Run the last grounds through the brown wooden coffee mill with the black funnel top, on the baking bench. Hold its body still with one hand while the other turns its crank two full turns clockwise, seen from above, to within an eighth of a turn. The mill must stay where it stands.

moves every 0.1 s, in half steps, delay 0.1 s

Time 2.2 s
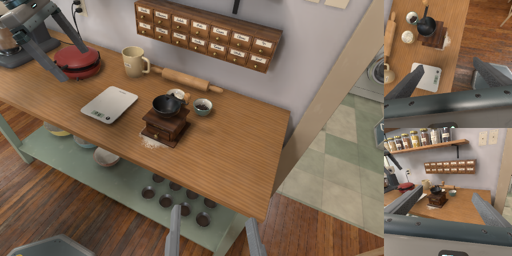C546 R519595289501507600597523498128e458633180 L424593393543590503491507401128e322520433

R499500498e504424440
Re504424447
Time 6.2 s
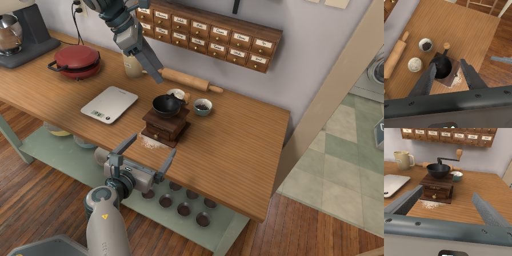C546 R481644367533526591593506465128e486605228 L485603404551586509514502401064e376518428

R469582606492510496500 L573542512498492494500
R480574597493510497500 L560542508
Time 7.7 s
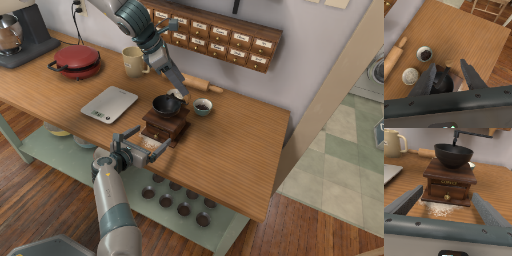C546 R477665395541531586590500457128e477619261 L503616407553584511520500402064e392527425

hold
hold
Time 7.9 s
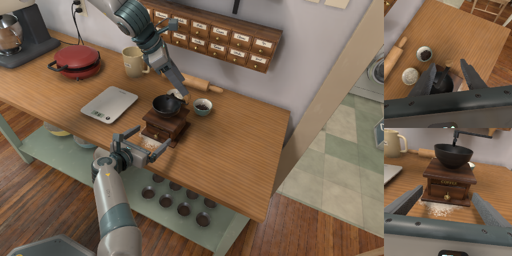C546 R477665395541531586590500457128e477619261 L503616407553584511520500402064e392527425

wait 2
R503498505 L503502498
R507500514 L506510498
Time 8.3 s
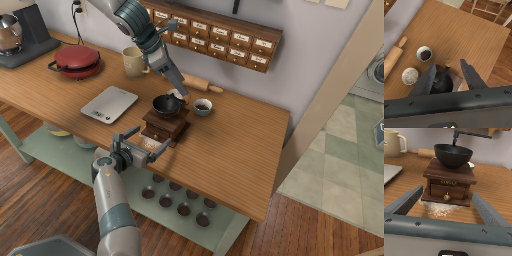C546 R477665395541531586590500457128e477619261 L503616407553584511520500402064e392527425

R513502527 L511520498
R516506535 L513528498
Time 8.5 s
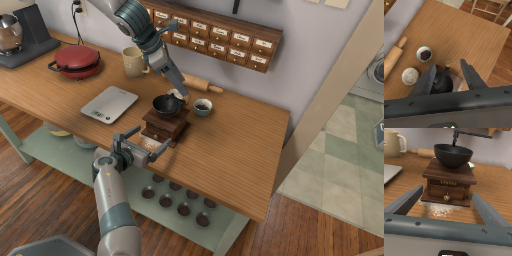C546 R478665396541531586590500456128e477619262 L503616407553584511520500402064e392527425

R521512543 L517534501
R523516550 L520536501
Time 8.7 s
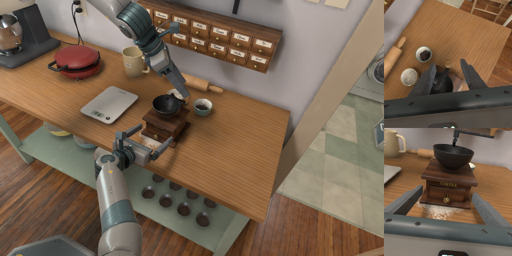C546 R479665399541531586590500457128e476619264 L504618407553584511520500402064e394528425

R526518555 L522538500
R527518556 L521540498499500498500
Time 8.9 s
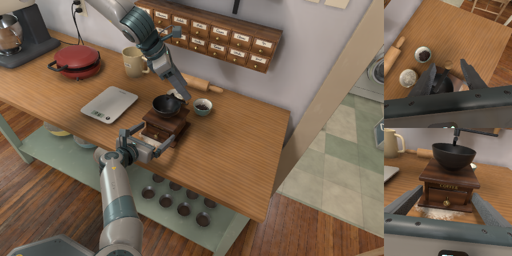C546 R481667403541531586590500457128e475619267 L506621407553584511520500402064e396530424

R525518553 L519538500
R522516548 L516532502e524534501
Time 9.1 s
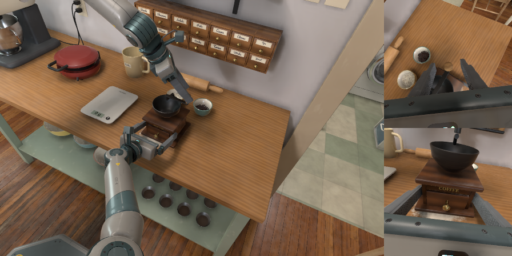C546 R483668407541531586590500457128e473620271 L508624407553584511520500402064e398531424

R517512537 L512526500
R513508527 L509518499500500500500
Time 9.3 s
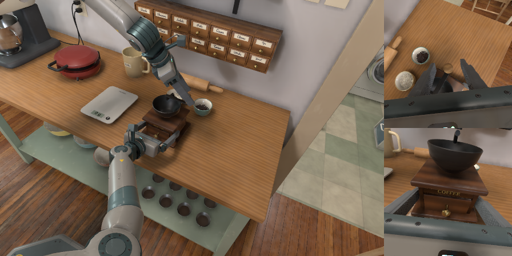C546 R485670411541531586590500457128e471621274 L509627408554584511520500402064e400533424

hold
hold
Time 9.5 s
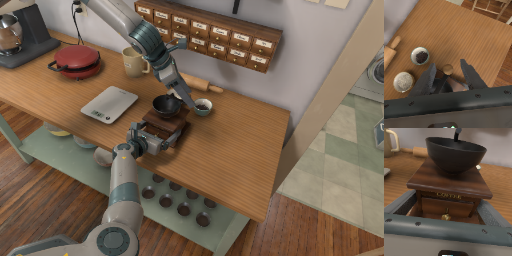C546 R487671414541531586590500457128e470621277 L510629408553584511520500402064e401535424

hold
hold
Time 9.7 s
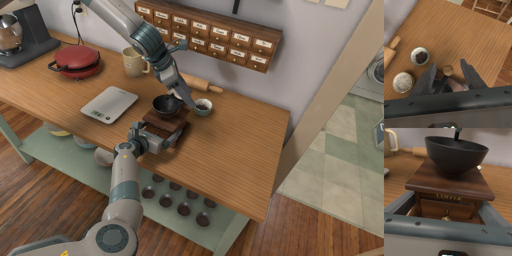C546 R487671415541531586590500457128e469621277 L511630408553584511520500402064e401536424

L498498497
hold
R499498498502500499460 L498498497500500500460
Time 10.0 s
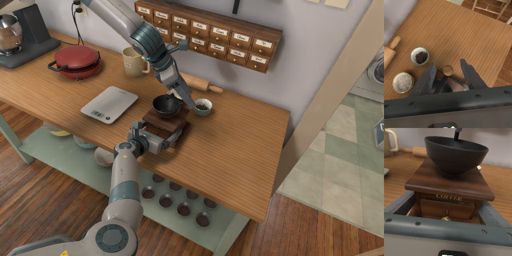C546 R487671415541531586590500457128e469621278 L511630408553584511520500402064e401536424

R499496498502500499460 L498498497500500500460
R499496498502500499460 L498498497500500500460
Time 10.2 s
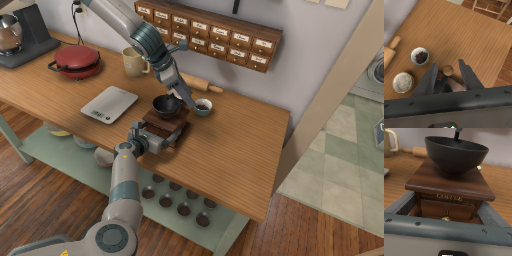C546 R487671415541531586590500457124e469621278 L511630408553584511520500402040e401536424

R499496498500500500490 L498498497500500500475
R499498498500500500490
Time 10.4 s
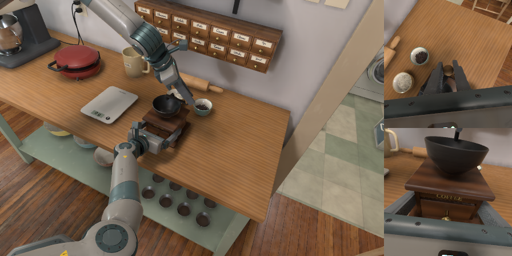C546 R487671415541531586590500457124e469621278 L511630408553584510520500402025e401536424

R499498498500500500490
R499500498
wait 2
L493498486500500500507
L484498472
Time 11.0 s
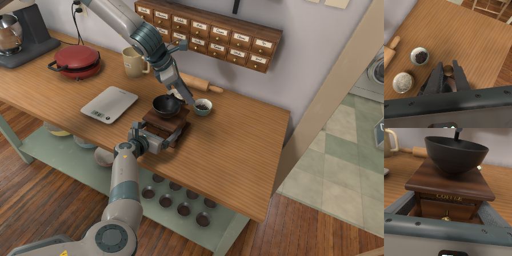C546 R487671415541531586590500457124e469621278 L511630408553584510520500402025e401536424

L468498454
L453498443e492486498
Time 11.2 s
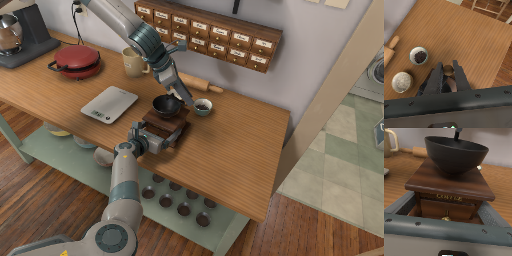C546 R487671415541531586590500457124e469621278 L509630406554584510520500402025e401535424

L429498439e478484507
L411498444500498500507e465484516
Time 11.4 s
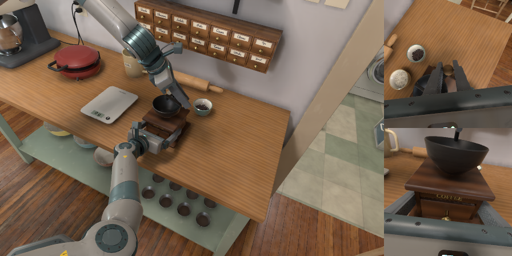C546 R487671415541531586590500457124e469621278 L506630402554584511519500402026e400534423

L389498458e445486529
L376498479
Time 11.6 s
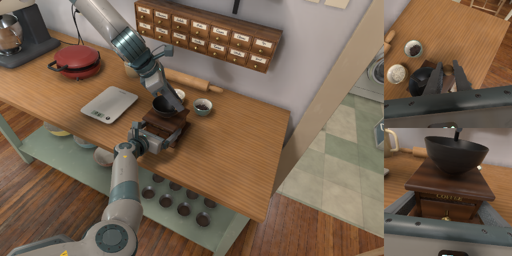C546 R487671415541531586590500457124e469621278 L499630397554583511520500402025e398532425

L368498503
L372498527
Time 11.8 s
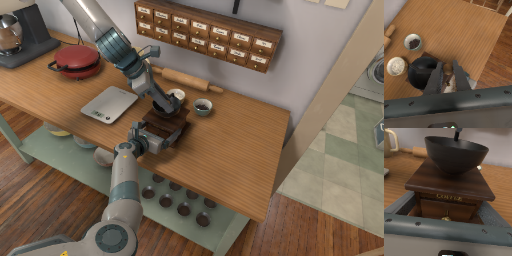C546 R487671415541531586590500457124e469621278 L490630396554583511520500402026e392531427

L384498550
L402498569
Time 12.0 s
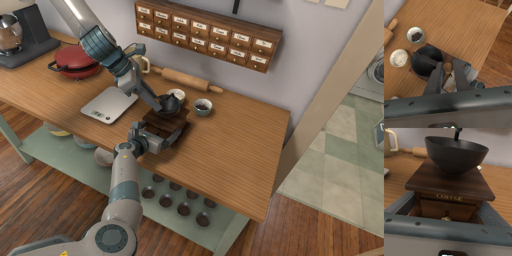C546 R487671415541531586590500457124e469621278 L480630398554583511520500402026e384532432

L426498587
L446498600
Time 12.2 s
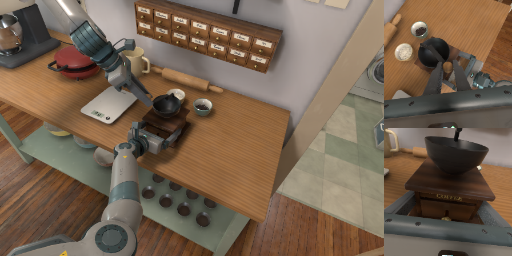C546 R487671415541531586590500457124e469622278 L473630404554583510520499402025e375533436

L473498611
L496498615
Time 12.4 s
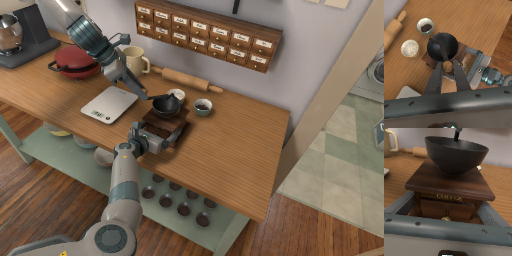C546 R487671415541531586590500457124e469622278 L469630411554584510519499402026e367534440

L523498612
L546498606
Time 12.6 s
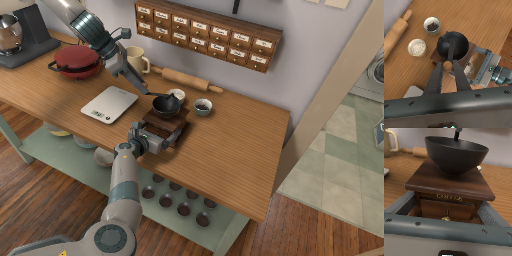C546 R487671415541531586590500457124e469622278 L468630420554584510520499402026e362536441

L569498591
L587498577
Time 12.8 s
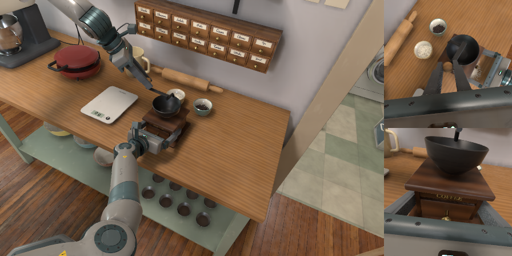C546 R487671415541531586590500457124e469622278 L472630429553584510520499402025e361537442

L603498555
L617496533
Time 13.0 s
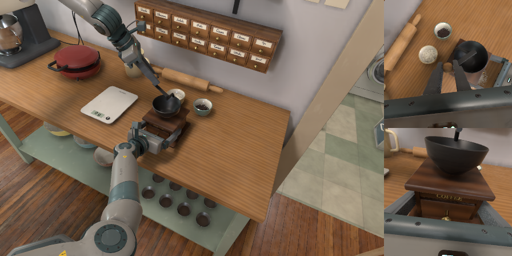C546 R487671415541531586590500457124e469622278 L478630435553584510520499402026e365537441

L627496508
L630496484
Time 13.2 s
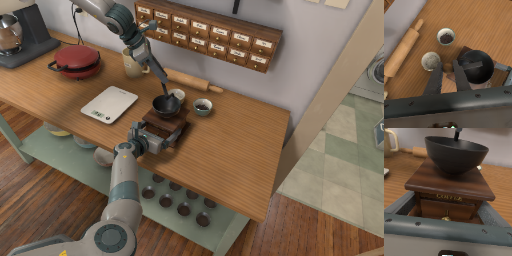C546 R487671415541531586590500456124e469622278 L487630438553584510520500402026e372537439

L623496455e620518453
L610496430
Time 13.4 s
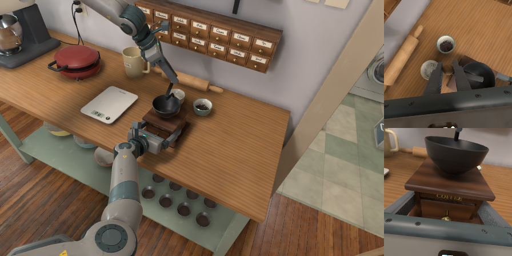C546 R487671415541531586590500456124e469621277 L497630437553584511520500402025e382537436

L587496410
L565496395
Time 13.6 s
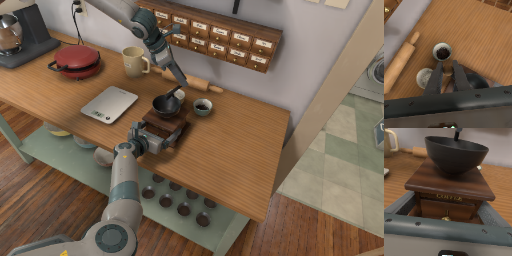C546 R487671415541531586590500456124e469621278 L506630433553584511520500402026e390538432

L540496385e560488453
L516496379e543496467
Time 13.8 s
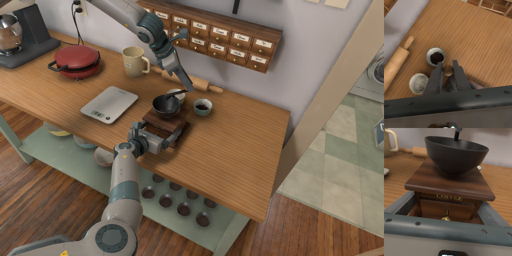C546 R487671415541531586590500456124e469621278 L511630425553584511520500402025e397537428

L488496379e522500483
L465496384e507496493
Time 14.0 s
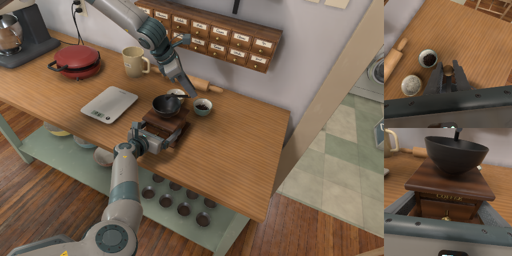C546 R487671415541531586590500457124e469622278 L513630416554584511520500402026e400536424

L441496395e494488499
L422496407
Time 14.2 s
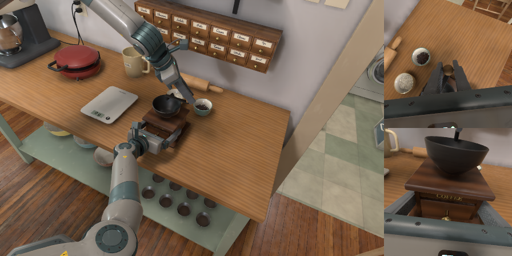C546 R487671415541531586590500457124e469622278 L510630407554584511520500402026e401536424

L407498427
L390498445
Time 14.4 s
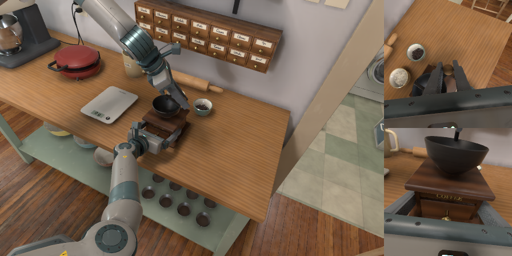C546 R487671415541531586590500457124e469621278 L504630400554583511520500402025e400534424

L378498470
L370498495
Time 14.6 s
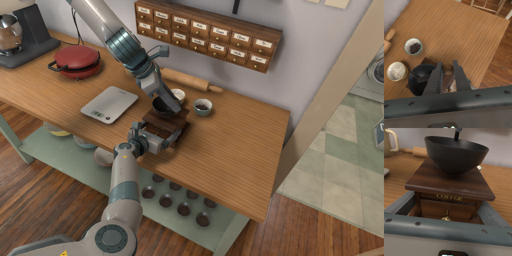C546 R487671415541531586590500457124e469621278 L496630396554583511520500402026e396532425

L370500521
L378500544
